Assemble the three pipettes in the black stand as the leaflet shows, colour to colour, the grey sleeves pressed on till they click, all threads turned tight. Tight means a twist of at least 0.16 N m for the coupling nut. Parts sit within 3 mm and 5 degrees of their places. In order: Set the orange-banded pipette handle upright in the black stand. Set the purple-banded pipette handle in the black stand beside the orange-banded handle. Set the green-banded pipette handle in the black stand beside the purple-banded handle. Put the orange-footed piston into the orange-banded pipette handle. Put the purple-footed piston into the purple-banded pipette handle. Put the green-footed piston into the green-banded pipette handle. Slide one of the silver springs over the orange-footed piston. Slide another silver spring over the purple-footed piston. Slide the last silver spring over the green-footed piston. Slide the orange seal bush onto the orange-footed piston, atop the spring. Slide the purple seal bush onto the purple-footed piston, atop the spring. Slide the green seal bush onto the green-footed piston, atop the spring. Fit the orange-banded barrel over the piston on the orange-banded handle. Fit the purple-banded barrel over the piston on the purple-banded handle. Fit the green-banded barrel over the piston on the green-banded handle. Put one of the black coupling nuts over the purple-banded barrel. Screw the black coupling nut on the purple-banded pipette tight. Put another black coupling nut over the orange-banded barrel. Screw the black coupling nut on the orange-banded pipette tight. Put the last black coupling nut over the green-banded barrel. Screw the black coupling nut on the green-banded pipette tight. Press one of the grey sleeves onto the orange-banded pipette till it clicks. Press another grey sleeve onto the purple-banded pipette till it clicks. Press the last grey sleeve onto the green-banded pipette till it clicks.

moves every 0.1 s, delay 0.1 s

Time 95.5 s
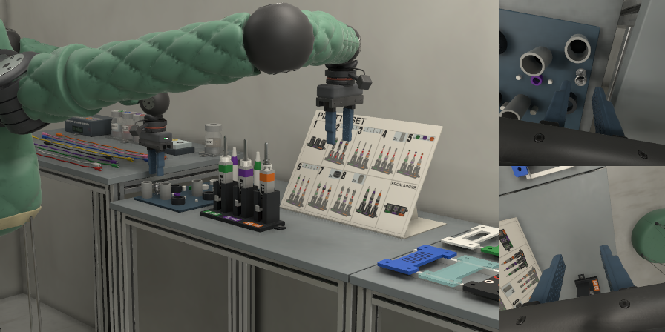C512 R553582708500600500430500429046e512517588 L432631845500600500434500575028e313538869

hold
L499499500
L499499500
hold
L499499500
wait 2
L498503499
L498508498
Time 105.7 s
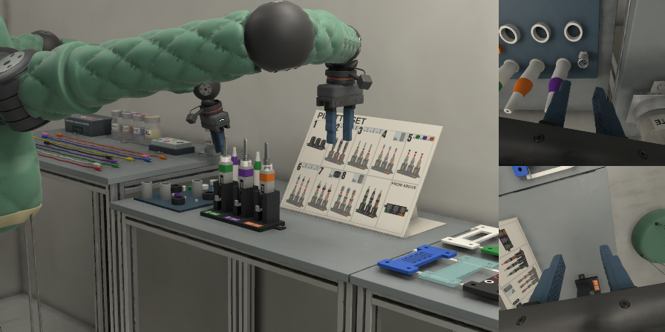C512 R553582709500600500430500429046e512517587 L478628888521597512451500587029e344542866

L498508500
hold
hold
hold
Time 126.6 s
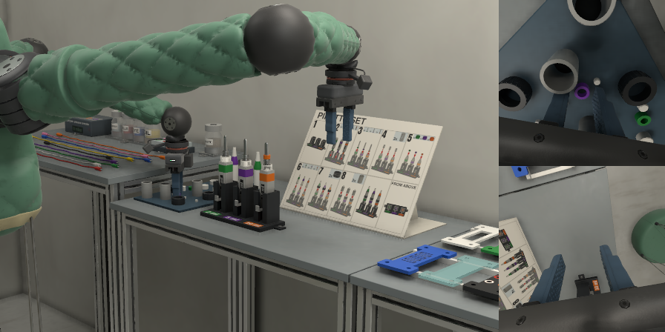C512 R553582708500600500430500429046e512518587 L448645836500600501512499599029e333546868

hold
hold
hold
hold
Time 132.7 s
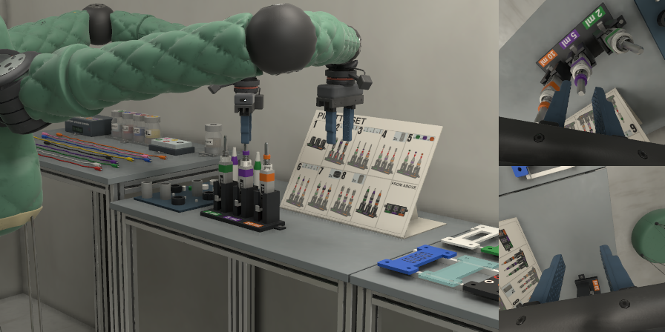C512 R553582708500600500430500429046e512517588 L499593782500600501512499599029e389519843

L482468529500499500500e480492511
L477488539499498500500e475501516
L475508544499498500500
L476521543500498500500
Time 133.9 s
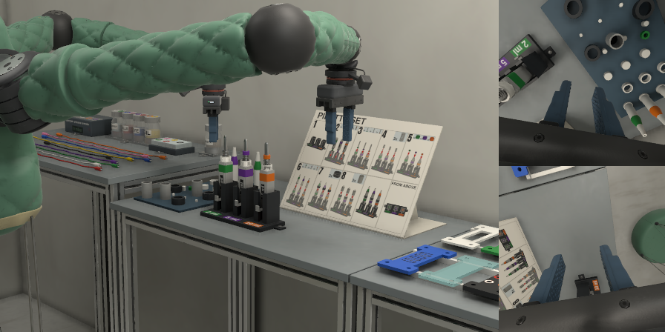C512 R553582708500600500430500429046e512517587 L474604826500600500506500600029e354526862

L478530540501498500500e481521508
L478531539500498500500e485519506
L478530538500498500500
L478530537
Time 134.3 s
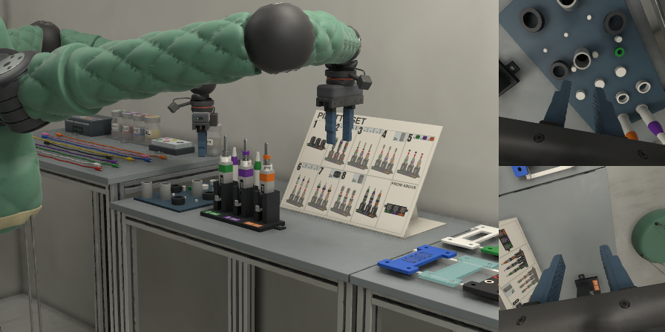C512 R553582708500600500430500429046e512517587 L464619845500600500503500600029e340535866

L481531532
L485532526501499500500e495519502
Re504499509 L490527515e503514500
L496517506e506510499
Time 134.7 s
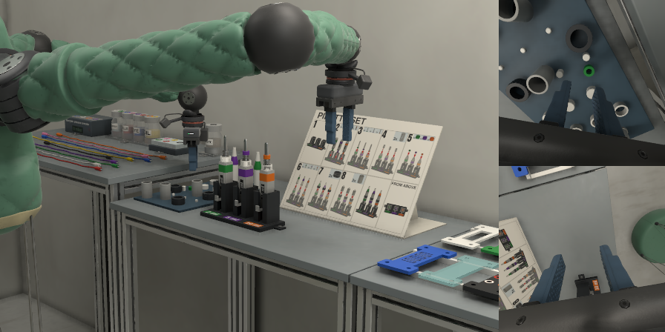C512 R553582708500600500430500429046e512517587 L457631856500600500502500600029e336541868

L498508501e508508498
Re504499510 L499500500
hold
hold
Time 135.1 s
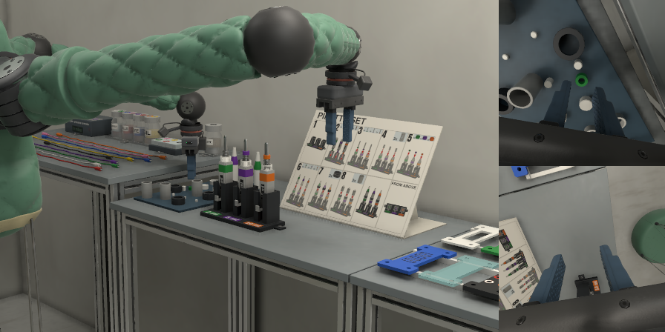C512 R553583708500600500430500429046e512518587 L456637858499600501502499600029e336542868

hold
hold
L499502500
L499507500
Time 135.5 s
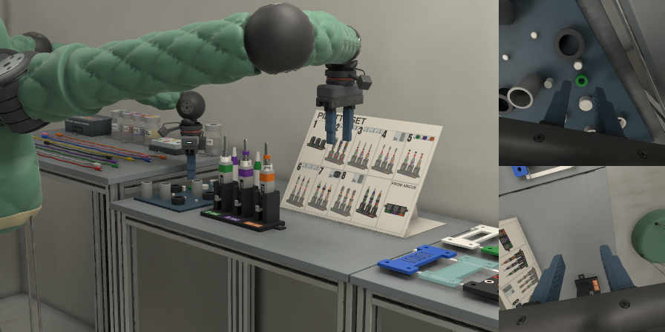C512 R553582709500600500430500429046e512517587 L457636858500600501502499600029e336542868

L498514500
L498517500
L498516500
L499511500
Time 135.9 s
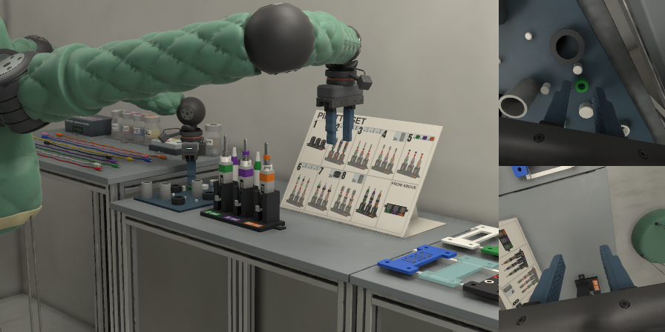C512 R553582708500600500430500429046e512517587 L457642858500600501502499600029e337545868

L498505500
hold
L499498500
L499498500500500499471
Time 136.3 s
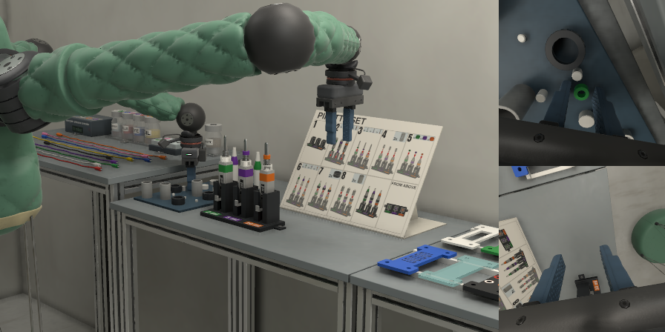C512 R553582708500600500430500429046e512517587 L456645858500600501502499600029e337546867

hold
hold
hold
hold
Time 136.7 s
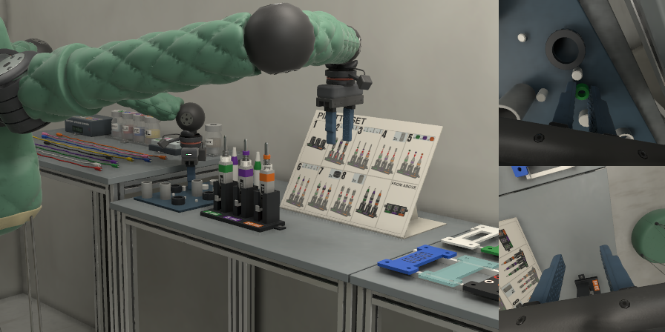C512 R553582708500600500430500429046e512517587 L456645858500600501502499600016e337546868

hold
L499498500
L499492500
L499484500
L499469499
L500458496
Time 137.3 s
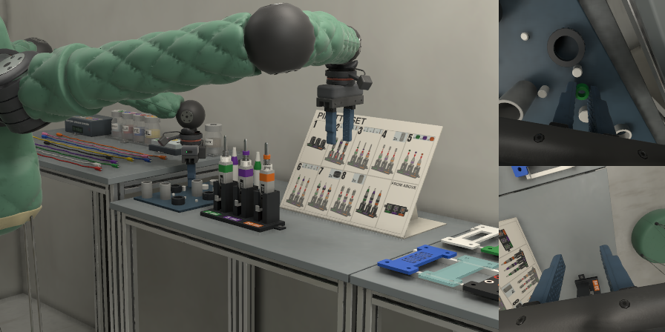C512 R553582709500600500430500429046e512517587 L457642858500600501502499600016e336545868

L503451488e507481498
L507450480e514478496
L512455471e519482495
L515462464e524487494
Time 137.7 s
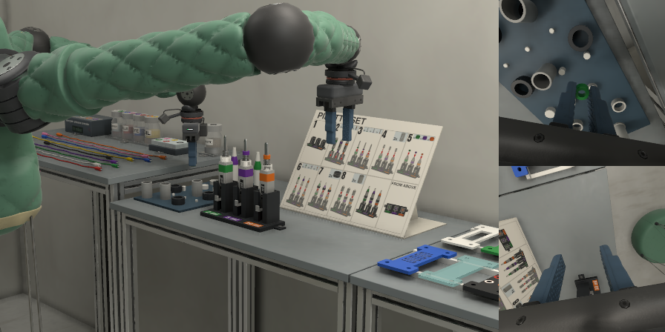C512 R552582708500600500430500429046e512518587 L459621852501600501502499600016e337534867

L517468459e530487492
L518471456e532490491
L517474456e533491490
L518474455e536490488
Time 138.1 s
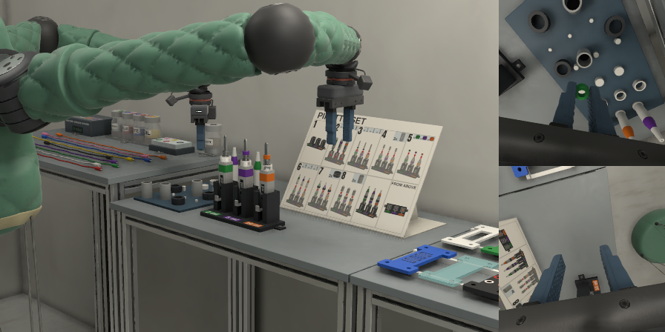C512 R553582708500600500430500429046e512517587 L466609837500600501502499600016e344529865

L519473454499500500500e536489487
L518473453e538490485
L518472454e537489484
L518473456e537491483
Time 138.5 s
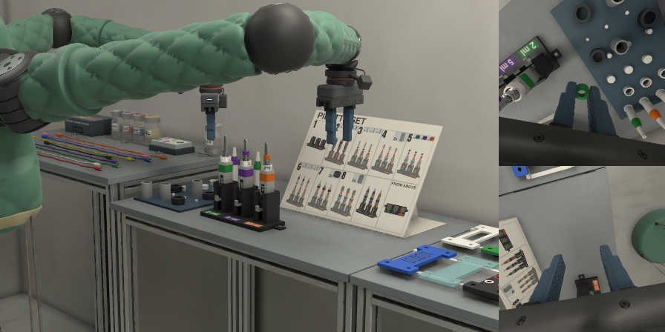C512 R553582708500600500430500429046e512517588 L476597815500600500502500600016e360522859

L517474457e536489482
L514478462
L511482472
L506489483
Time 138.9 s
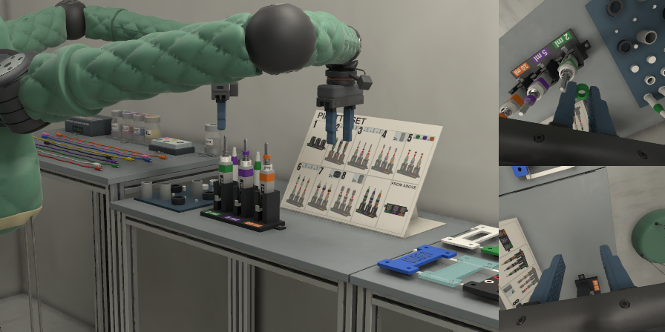C512 R553582708500600500430500429046e512517588 L484588798500600500502500600016e371516853

L502494493
hold
hold
L498499500
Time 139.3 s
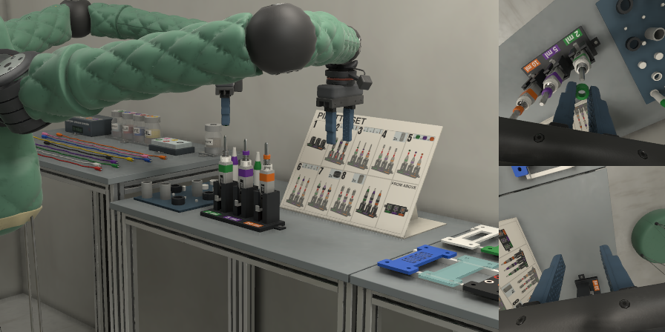C512 R553582709500600500430500429046e513517588 L485586795500600500502500600016e372516852

hold
hold
hold
L498499500
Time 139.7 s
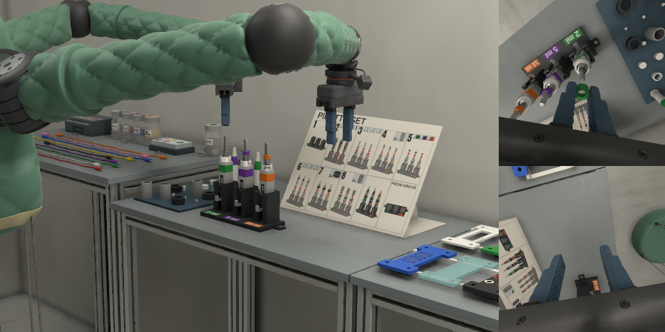C512 R553582708500600500430500429046e512517588 L485586795500600500502500600016e372516852

hold
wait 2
L498503500
L498508500
L498513500
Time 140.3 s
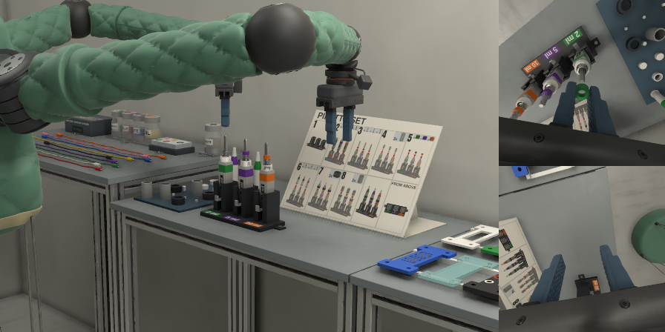C512 R553582708500600500430500429046e512517588 L485587795500600500502500600016e372516852

L498515500
L498516500e508510498
L498516500
L498518500
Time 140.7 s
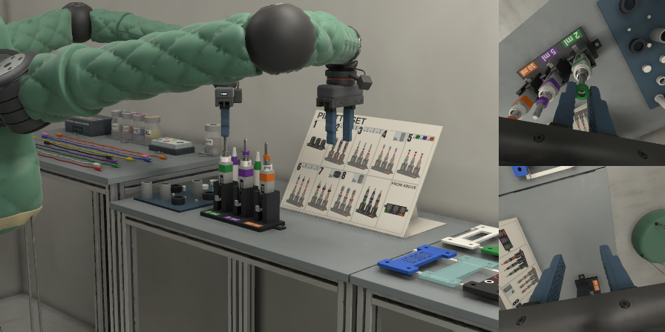C512 R553582709500600500430500429046e512517588 L485595795500600500502500600016e373520853

L498520500
L498517500
L498514500
L498512500
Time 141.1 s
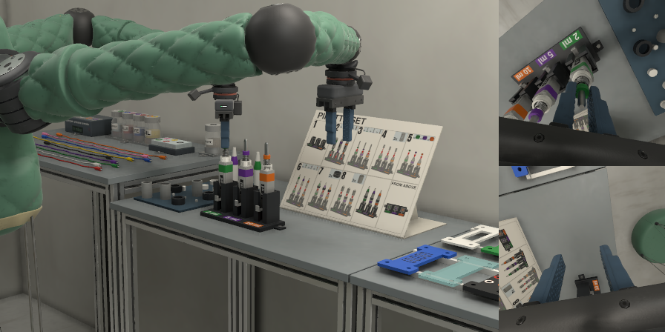C512 R553582708500600500430500429046e512517588 L485603795500600500502500600016e374525853

L499509500
hold
L498509500
hold
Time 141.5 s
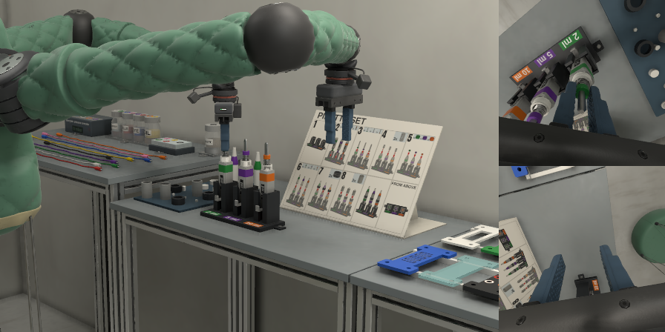C512 R552582708500600501430500429046e513517588 L485603795501600500502500600016e374525853

hold
hold
L498507500e507504497
L498504500
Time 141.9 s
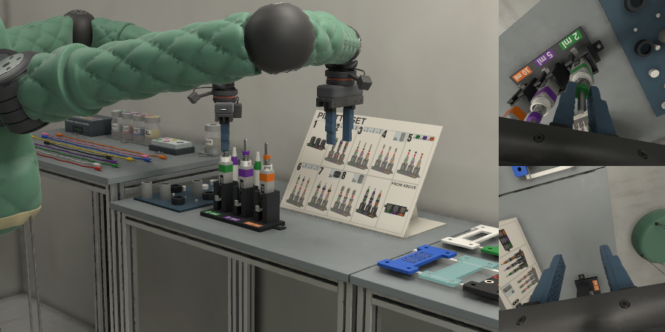C512 R553582708500600500430500429046e513517588 L485603795500600500502500600016e374525853

L498502500
L498500500500500500513
hold
hold
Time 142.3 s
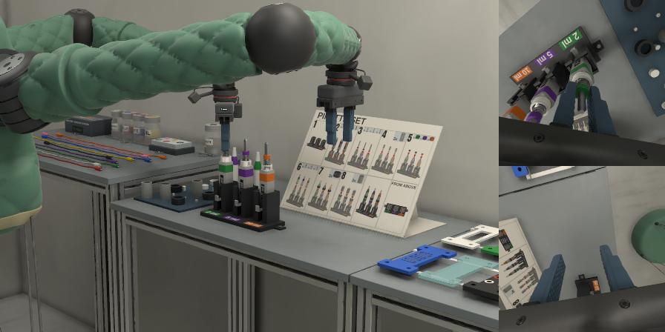C512 R553582709500600500430500429046e513517588 L485603795500600500502500600028e374524853

hold
L498496500
L498491500
L498483500
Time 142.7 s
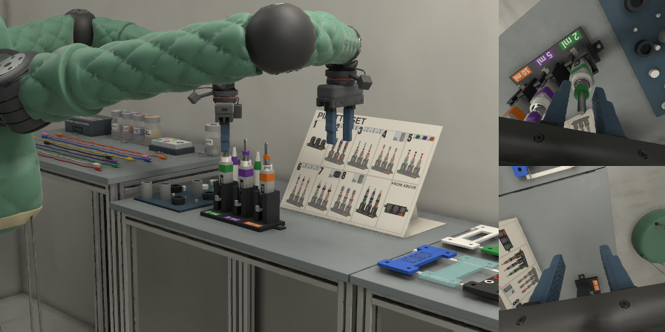C512 R553582708500600500430500429046e512517588 L485603795500600500502500600029e374524853

L498470500
L499458501e502483495
L500450508e500479495
L502452517e498484497
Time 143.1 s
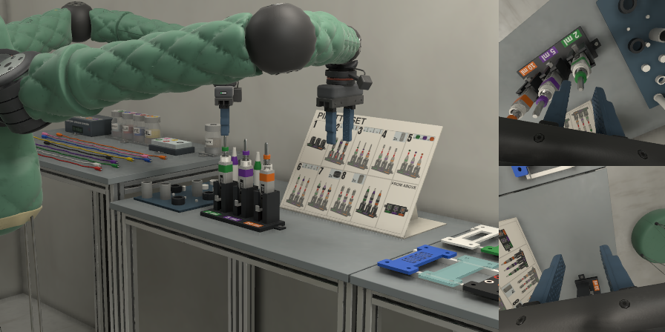C512 R553582708500600500430500429046e512517588 L485590796500600500502500600029e372519853

L504473532500501500500e497497501
L506496546500502500507e497509504
L507513553500502500500e499517505
L507521552500502500500e502521504
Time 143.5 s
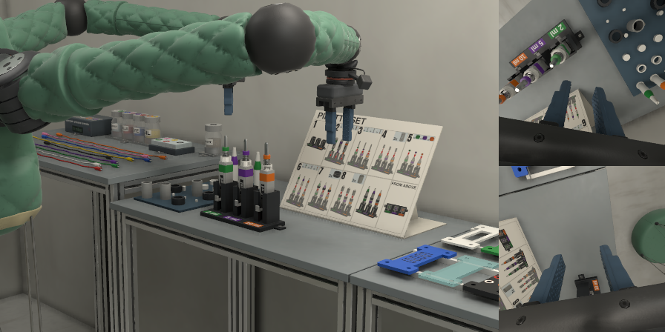C512 R553582708500600500430500429046e513517588 L487581810500600500504500600031e368515854

L507524548500502500500e504522503
L507523547e505521502
L507523547501502500500e506522501
L506524549501502500500e508522500
